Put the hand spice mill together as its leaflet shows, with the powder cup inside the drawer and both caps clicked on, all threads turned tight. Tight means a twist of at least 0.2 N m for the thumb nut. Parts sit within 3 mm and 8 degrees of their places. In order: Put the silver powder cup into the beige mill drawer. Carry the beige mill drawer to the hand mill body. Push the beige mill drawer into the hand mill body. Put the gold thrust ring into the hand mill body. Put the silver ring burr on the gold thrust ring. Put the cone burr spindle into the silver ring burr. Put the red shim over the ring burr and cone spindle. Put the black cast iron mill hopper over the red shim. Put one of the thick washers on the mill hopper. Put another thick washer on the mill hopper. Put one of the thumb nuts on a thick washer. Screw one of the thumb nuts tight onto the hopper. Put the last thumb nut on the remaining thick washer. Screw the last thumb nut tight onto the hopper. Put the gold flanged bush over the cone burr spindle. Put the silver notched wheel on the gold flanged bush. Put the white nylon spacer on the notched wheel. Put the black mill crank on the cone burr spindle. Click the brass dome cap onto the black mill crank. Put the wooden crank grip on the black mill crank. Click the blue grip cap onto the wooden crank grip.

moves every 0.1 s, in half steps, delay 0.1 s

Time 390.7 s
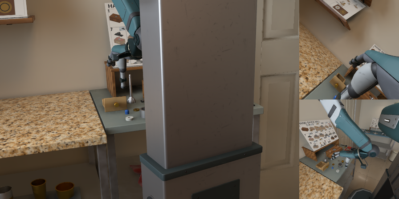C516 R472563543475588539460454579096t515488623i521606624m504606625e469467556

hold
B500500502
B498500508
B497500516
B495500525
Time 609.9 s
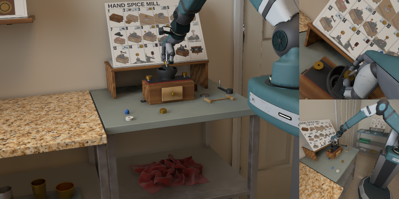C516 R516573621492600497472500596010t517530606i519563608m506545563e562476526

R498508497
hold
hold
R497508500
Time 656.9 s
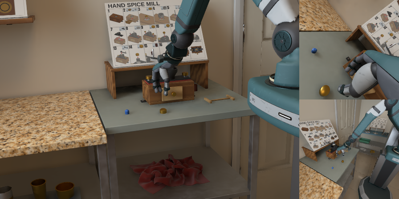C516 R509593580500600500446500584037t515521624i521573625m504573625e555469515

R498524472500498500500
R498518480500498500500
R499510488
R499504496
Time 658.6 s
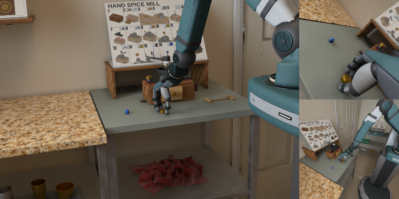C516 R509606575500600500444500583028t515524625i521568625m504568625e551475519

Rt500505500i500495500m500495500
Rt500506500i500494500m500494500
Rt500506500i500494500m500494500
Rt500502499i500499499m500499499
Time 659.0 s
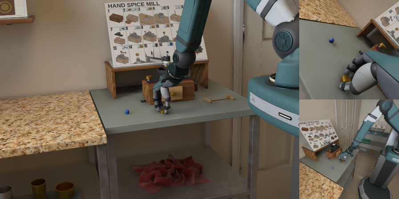C516 R509605575500600500444500583020t515527625i522562626m504562626e551475519

Rt500508497i499497498m501498498
Rt501514496i499494498m501497498
Rt501517495i499491497m500495498
Rt501515496m500495498
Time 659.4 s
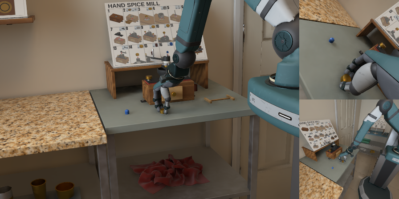C516 R509606575500600500444500583018t516529624i521562625m504562625e551475519

hold
hold
R501474509t500512497i500493498
R504444519500502500500t500510498i500495499m500496499
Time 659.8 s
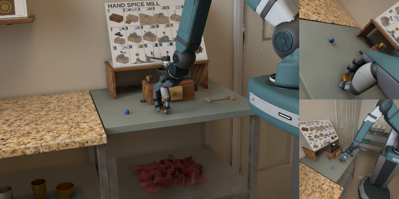C516 R509604575500600500444500583018t515529624i521562625m504562625e552474518

R506418533500504500500i500494499
R505408543500506500500
R507402551500508500500
R507404556500508500500i499494498
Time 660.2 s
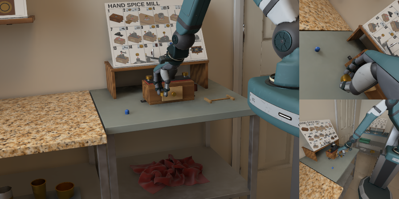C516 R510586584500600500448500585018t515529624i522562626m504562626e558466512

R510410566500508500500
R511418575500508500500t501512497i499493498m501495498
R513428584500510500500t501514496i500492497
R513434588500510500500t501515496
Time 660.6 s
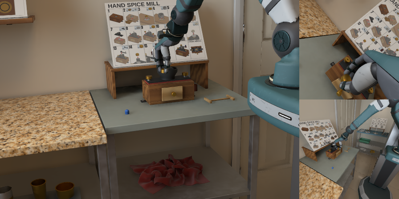C516 R512568599499600500454500589018t515529624i521561625m504562625e563464512

R515438587500508500500
R513442581502508499500
R510456564
R508470546500504500500
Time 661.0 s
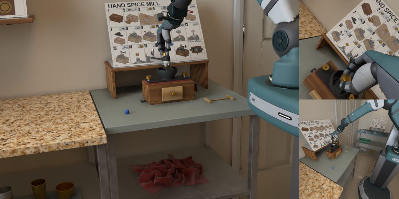C516 R514557614500600500458500591017t515529624i522561625m504562625e563466516

R506486533
R506494525503502500500
hold
R501498504
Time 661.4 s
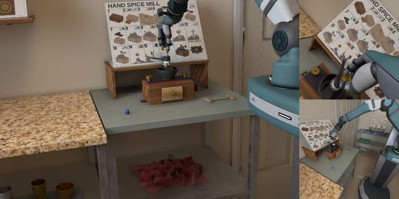C516 R515554621500600500460500592017t515529624i522561625m504562625e563470520

R500500500
hold
R500504500
R500514500
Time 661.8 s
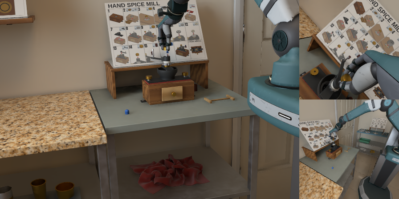C516 R515555621500600501460499592017t515529624i522561625m504562625e563470520

R500524500
R500524500
R500516500
R500510500t501512497i499494498
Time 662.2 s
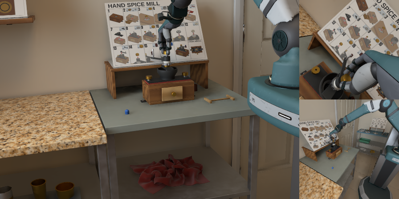C516 R515559621500600501460499592017t515529624i522561625m504562625e563471521

R500508500t501510497i499495498m500496498
R500506500
hold
hold
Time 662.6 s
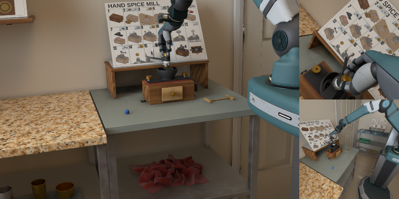C516 R515560621500600501460499592018t516529624i521562625m504562625e563472522

Rt501507498i500496499m500497499
Rt500502500i500499500m500499500
Rt500499500i500501500m500501500
Rt500497500i500503500m500503500
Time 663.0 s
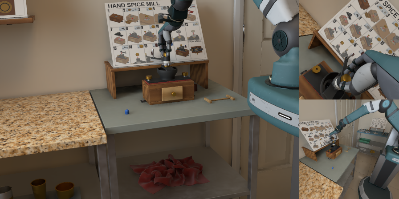C516 R515560621500600501460499592019t516528624i521562625m504562625e563472522

Rt500495500i500505500m500505500
Rt500494500i500508500m500508500
Rt500496500i500506500
hold
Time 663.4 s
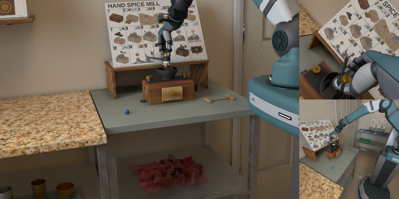C516 R515560621500600501460499592032t516523624i521569625m504569625e563472522

hold
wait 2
R502484496
R503468493
R507468485
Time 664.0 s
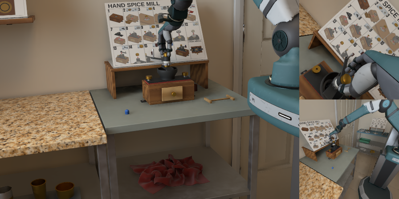C516 R515558621500600501460499592035t515522624i521571625m504572625e563470520

R509482479
R510496476
R508506480
R505510489
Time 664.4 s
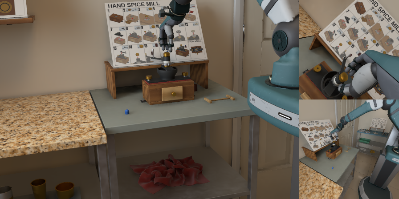C516 R517555616500600501460499592035t515522624i521571625m504572625e565466517

R502514496
R500516500
R499516498
R499520498497502500500
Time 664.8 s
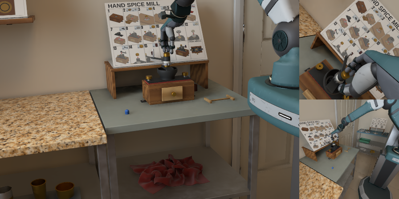C516 R518557616499600501460498592034t515522624i521571625m504571625e565466517

R502520499
R502520499496500498500i499501501
R500518497i499502501
R500508497m500502502
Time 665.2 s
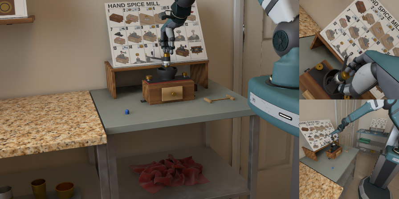C516 R518557616499600502460498592033t515522624i521570625m504570624e565467517

R502498499t500501500i500502501
R500490500i500502501
R500482500m501501501
Ri500499500
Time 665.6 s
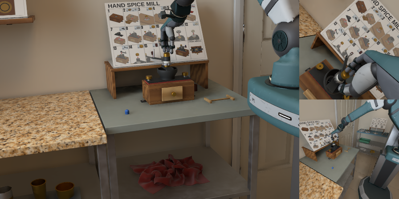C516 R518556615500600501460499592035t516522624i521572626m504572626e565466517

Rm500499499
hold
hold
R512494506501508504500i500499500m500499500
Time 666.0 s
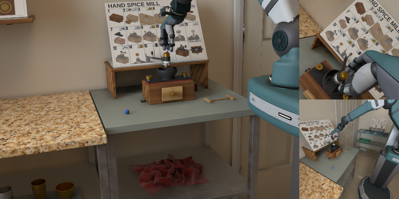C516 R518554615500600500460500592034t516523624i521572626m504571625e565466516

R525494512502516510500
R539508517506524515500
R548526520505528518500
R552534522507530520500
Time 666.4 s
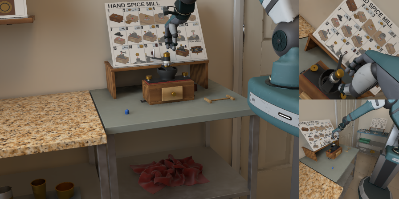C516 R522554618493600502470496595033t516523624i521571626m504571625e567465516

R553536524507530520500
R552536522508530521500
R552534522508528521500
R553536524508528521500
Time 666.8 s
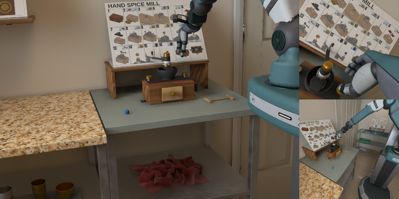C516 R533563623478597511495488599033t516523624i521571626m504571625e572467520

R553536524508528521500
R554536521509528523500
R554536521509526523500
R552536522509526523500
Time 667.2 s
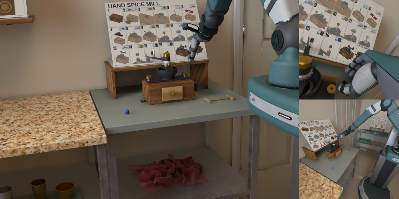C516 R543570628465591522518483597033t516523624i521571626m504571625e575470524

R552536522509524523500
R552536522509524523500
R554536521509524523500
R552538522511522522500
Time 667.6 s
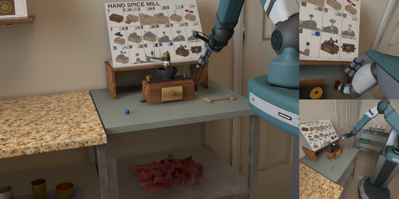C516 R552576633457584533536482592033t516523624i521571626m504571625e577474529

R552538522512522524500
R551536520512522524500
R552536522512522524500
R551536520512520524500
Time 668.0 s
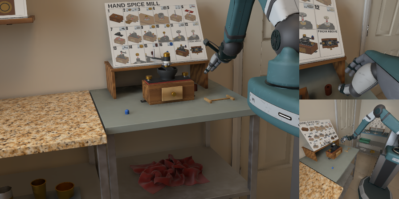C516 R564584638449571549555483582033t516523624i521571626m504571625e582484537

R551538520513520525500
R551538520513520525500
R552538522513518525500
R549536522512516524500
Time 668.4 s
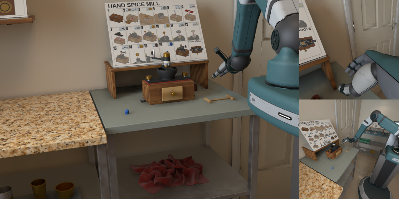C516 R574592644445557562569488572033t516523624i521571626m504571625e586495543

R545534519512516521500
R536526514510512518500
R529520509506508513500
R522512507506506508500
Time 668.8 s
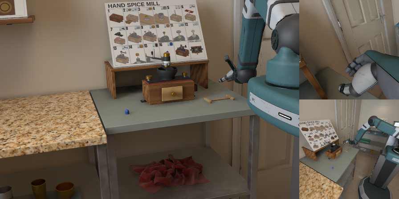C516 R582598648445544571577494564033t516523624i521571626m504571625e589504547

R515510504505504507500
R508506504
hold
R502500499
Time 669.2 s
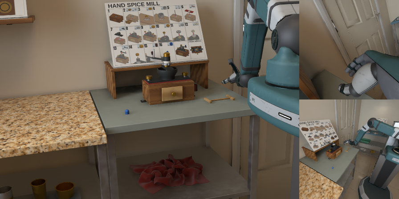C516 R584599649445540573578495562033t516523624i521571626m504571625e590507547

hold
hold
hold
B504500500
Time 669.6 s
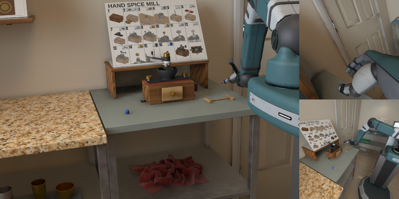C516 R584599649445540573578495562033t516523624i521571626m504571625e590506547

B515500500
B531500501
B545500501
B554500501
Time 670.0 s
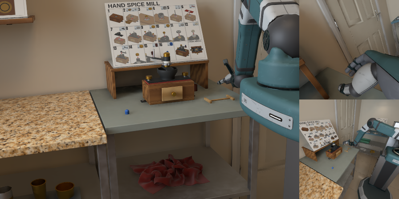C516 R576599647445540573578495562033t516523624i521571626m504571625e584506546

B555500501
B551500501
B541500501
B526500501
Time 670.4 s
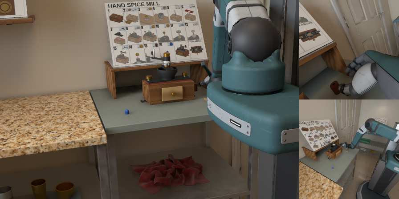C516 R552599640445540573578495562033t516523624i521571626m504571625e558506539

hold
hold
hold
hold
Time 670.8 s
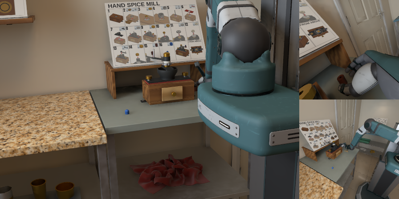C516 R550599640445540573578495562033t516523624i521571626m504571625e556506538

hold
hold
R500502517
R496506532
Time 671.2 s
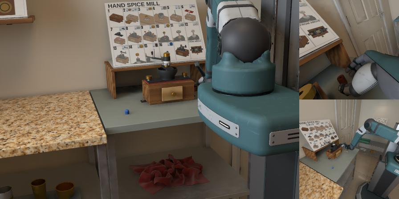C516 R550599641445540573578495562033t516523624i521571626m504571625e556507538

R491514536500498500500
R489520530
R489518520500498500500
R494514512
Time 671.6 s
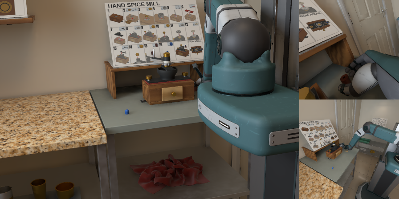C516 R548603647444540572577495563033t516523624i521571626m504571625e555512540

R499506506
hold
hold
Rt500505500i500493500m500495500
R500500500
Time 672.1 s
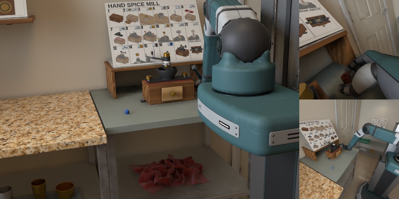C516 R547604648444540572577495563031t516524624i521569626m504570626e555515540

Ri500493500m500494500
Rt499504500i500493500m500494500
Rt499504500i500493500m500494500
Rt500499500i500498499m500494500
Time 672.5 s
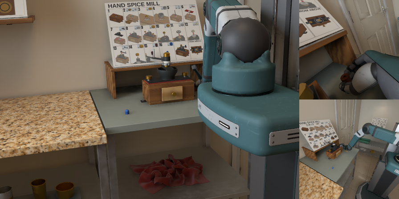C516 R547604648443540572577495563020t515527625i521562627m504562626e555515540

Rt500504499i500495498m500499499
Rt501510497i500493497m500499498
Rt501516496i500491497m500498498
hold
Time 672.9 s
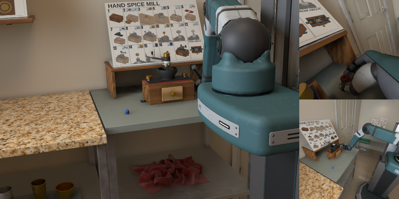C516 R547604648443540572577495563018t516528624i521560625m504562625e555515540

Ri499491497
Rm500496498
Rt501511497i499492498m500497499
R500498497t500509498i500493498
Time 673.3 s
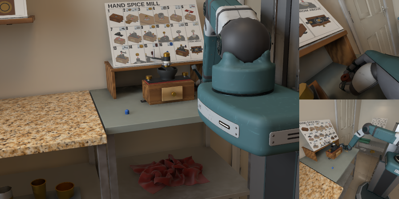C516 R547604648443540572577495563018t516528624i521560625m504562625e555515540

R506488477
R511472460500502500500
R509438464t501510498
R499410481t501512497i499492498
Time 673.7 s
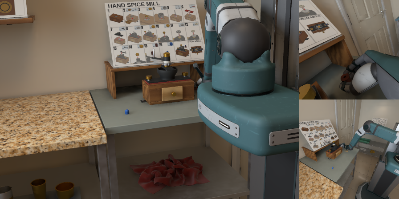C516 R549598642444540573578495562018t515528624i522560626m504562625e556506538

R481398494500496500500t502513496i499491497
R462400498500494500500t502514496m500496498
R440412498500490500500t502511497i499492497m500496499
R424424497500488500500t501508498i500495498m500497499
